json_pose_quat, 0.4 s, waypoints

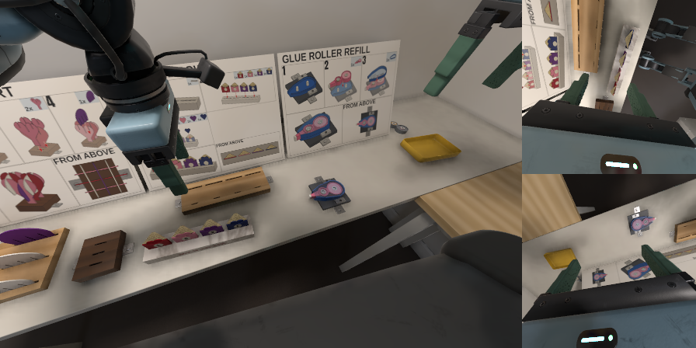R 418 -401 1102, 0 0 -100, 0 100 0, 110. L 429 71 1004, 0 0 -100, -100 -1 0, 70. Base. Camera 213 -17 1224, 62 -14 -77, -23 -97 0
{"right": {"position": [0.418, -0.401, 1.102], "rotation": [0.000, 0.000, 1.000, 0.000], "gripper": 0.110}, "left": {"position": [0.429, 0.071, 1.004], "rotation": [0.003, 0.712, -0.702, 0.000], "gripper": 0.070}, "base": [0.000, 0.000, 0.000]}

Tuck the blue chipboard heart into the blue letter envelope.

{"done": true}
